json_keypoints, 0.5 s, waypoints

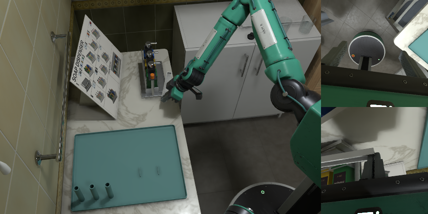R 274 -686 64, 42 -39 -82, 69 72 1, 2. L 578 -17 361, 0 0 -100, 0 -100 0, 110. Base. Camera 793 47 1175, -34 -50 -79, -83 56 0
{"right": {"points": [223.5, -639.4, 161.9, 266.3, -694.1, 63.5, 281.6, -678.1, 63.7]}, "left": {"points": [578.1, -17.1, 480.8, 578.0, -81.9, 360.7, 577.8, 48.1, 360.9]}, "base": [0.0, 0.0, 0.000]}

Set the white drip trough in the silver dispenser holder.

{"right": {"points": [165.0, -723.6, 144.4, 221.3, -763.0, 45.5, 230.8, -745.0, 45.8]}, "left": {"points": [578.5, -17.5, 480.3, 578.3, -82.2, 360.1, 578.2, 47.8, 360.6]}}
